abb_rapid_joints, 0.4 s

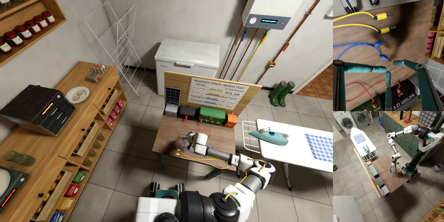R joints 50 56 -87 122 36 -56 43, 521 -141 879, 37 25 -90, 75 50 44, 26, tips 0 -13 167, 19 11 199, -20 11 199. Torso joints 488. Base. Camera 47 -5 2001, 56 4 -83, 6 -100 0
MoveAbsJ [49.9,55.6,-87.1,121.5,35.7,-56.5,43.4], vmax, fine, tool0;
g_MoveTo 25.8;
Set_thumb [0.0,-13.1,167.0];
Set_index [19.4,11.3,199.1];
Set_middle [-19.5,11.1,199.4];
Set_torso [487.9];
Set_base [0.0,0.0,0.0];

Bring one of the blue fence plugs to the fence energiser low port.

MoveAbsJ [48.8,54.7,-87.3,120.2,34.1,-56.5,44.6], vmax, fine, tool0;
g_MoveTo 25.9;
Set_thumb [0.0,-13.2,167.1];
Set_index [18.7,10.9,198.9];
Set_middle [-19.6,11.3,199.4];
Set_base [0.1,-0.1,0.0];
